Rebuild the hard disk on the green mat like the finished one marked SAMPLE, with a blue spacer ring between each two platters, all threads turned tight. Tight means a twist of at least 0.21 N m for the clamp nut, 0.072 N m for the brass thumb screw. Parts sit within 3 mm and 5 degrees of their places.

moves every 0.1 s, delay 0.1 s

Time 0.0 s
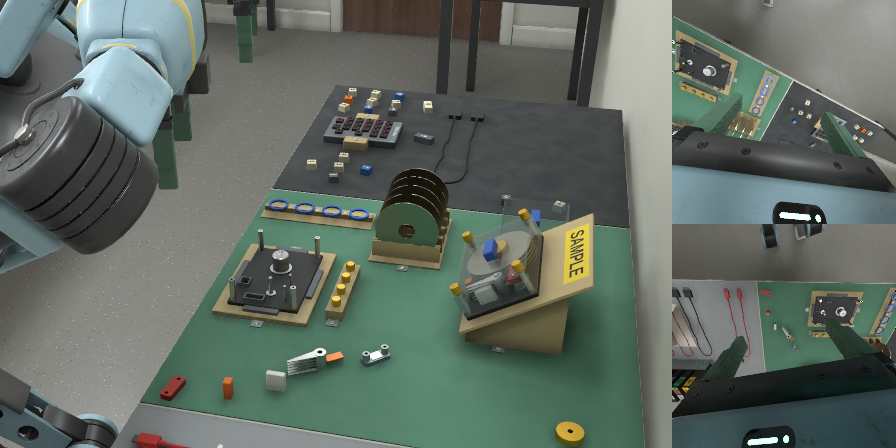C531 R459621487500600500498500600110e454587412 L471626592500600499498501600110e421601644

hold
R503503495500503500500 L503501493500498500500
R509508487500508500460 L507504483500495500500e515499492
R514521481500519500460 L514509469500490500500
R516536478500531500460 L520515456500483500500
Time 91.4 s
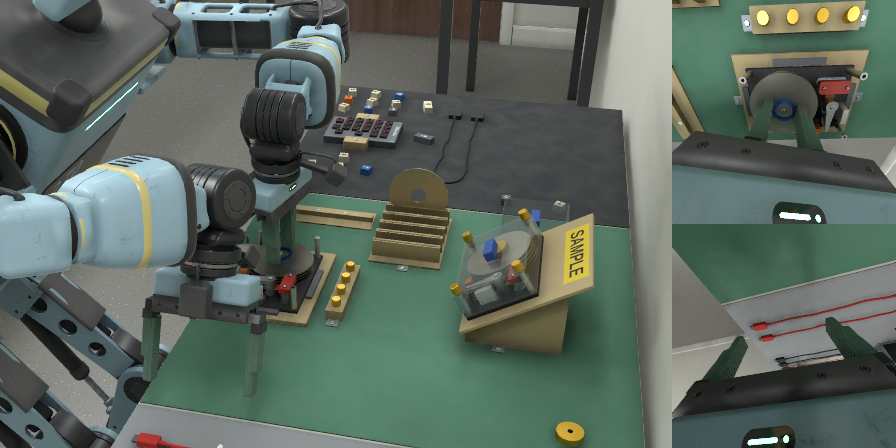C531 R466677455491591459597499478110e417610425 L483684533499600498453498412031e497626610

L500505500
L500504500
hold
hold
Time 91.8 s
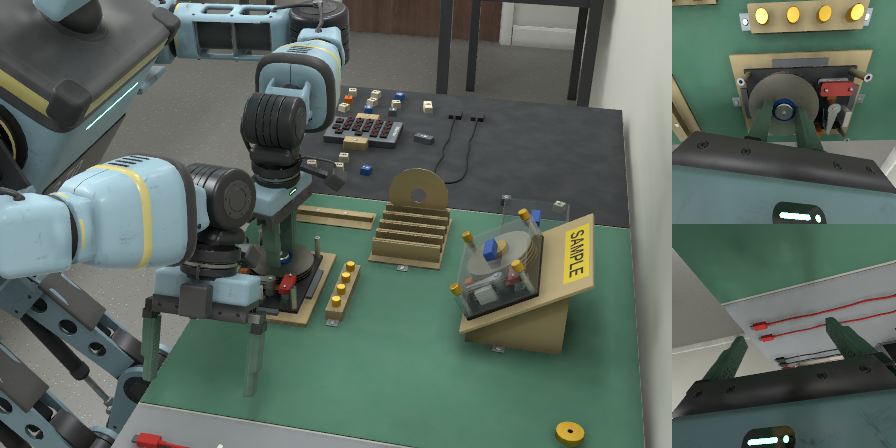C531 R466677455491591459597499478110e417610425 L483685533499600498453498412031e497627610

L500500500
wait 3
R508499510503500499500 L500501500500500500510
R517498522507500498500 L500502500
R528497535514500496500
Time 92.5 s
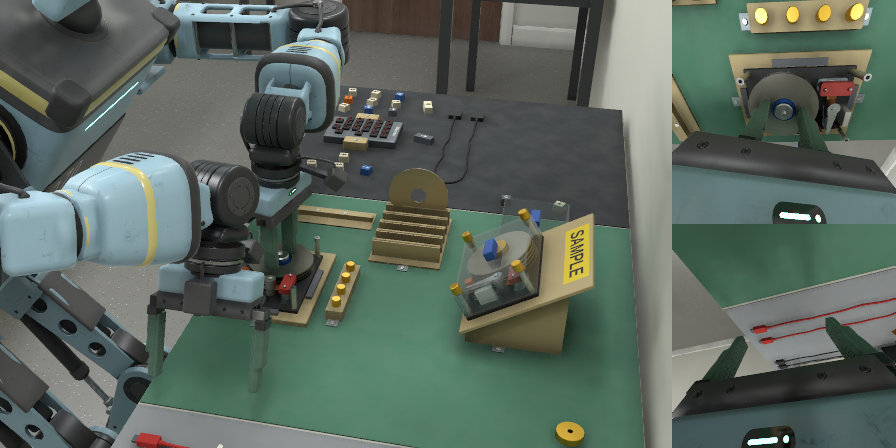C531 R469676459492593463597499478110e420610426 L483685533499600498453498412041e497627610

R537495545521501494500e519498510 L500501501
R543493551527500493500e518501509 L500492500
R545491553531500493500e514508505 L500483502
R545490554534500492500e514513505 L502477508
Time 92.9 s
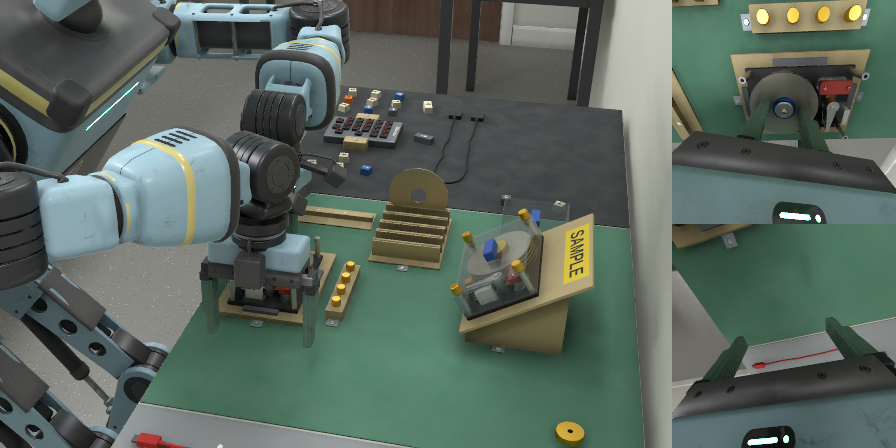C531 R487673481501600500597499477110e428611430 L483682533499600498453498412041e497625610

R545490554536500491500 L505477518
R545488555537500491500 L509482536
R544487554537500491500 L513490551
R544487554535500491500 L514497558
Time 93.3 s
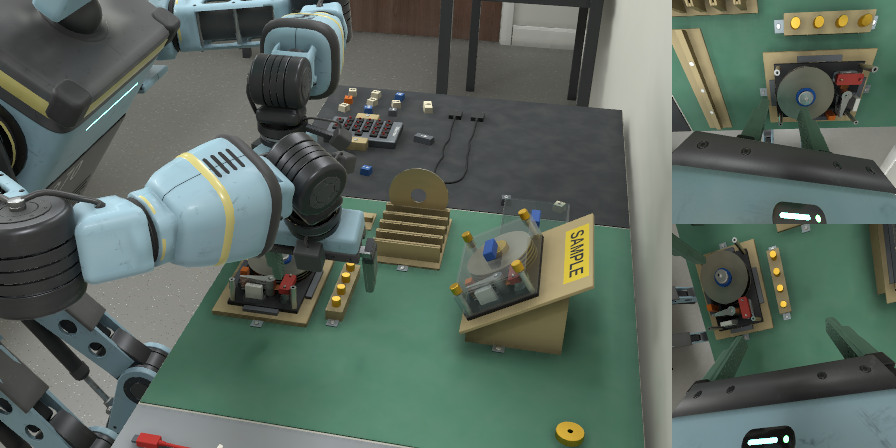C531 R506668505512585552597501477110e435621433 L487674548499600498453498412041e497622626

R543488553533501491500e523533516 L515501560
R542489552530501492500e526533522 L515503560
R539492551526501493500 L514505560
R531501549519500495500 L514506559
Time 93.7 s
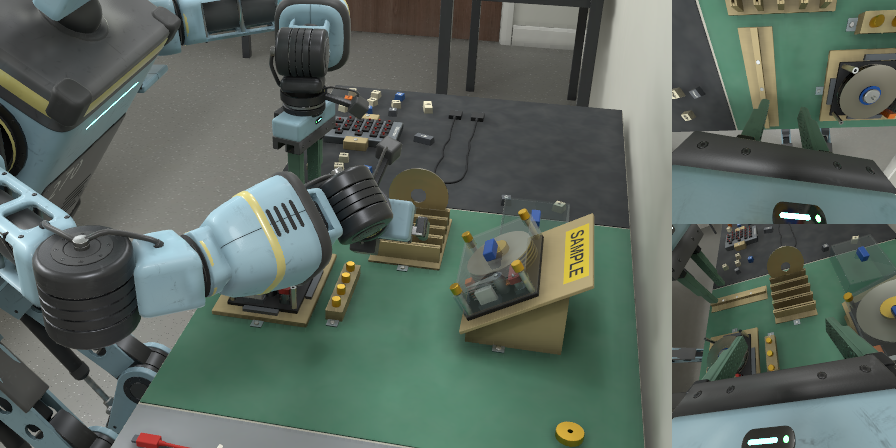C531 R523664528519553583597500477110e447636443 L493675575500600498453498412041e492624653

R523509548512500496500 L514506558e474504555
R517517550506501498500 L513506555e472502548
R514523552 L512505550
R512524550 L510503537
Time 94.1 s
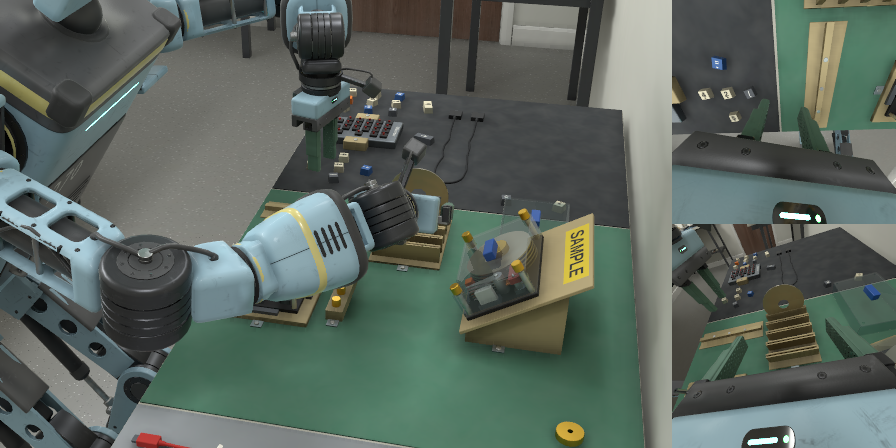C531 R532670550520542588597500477110e457645458 L499678599500600499453499412041e480626675

R510523544 L506502524
R508517533 L503501511
R506512523
R503505511
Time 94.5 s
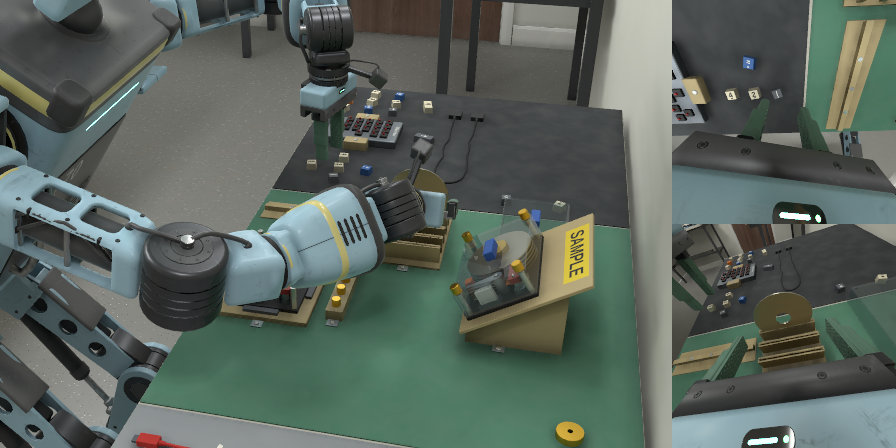C531 R535678566521542588597500477110e462649471 L501678606500600499453499412041e476627679

hold
R500500500
hold
R500501501
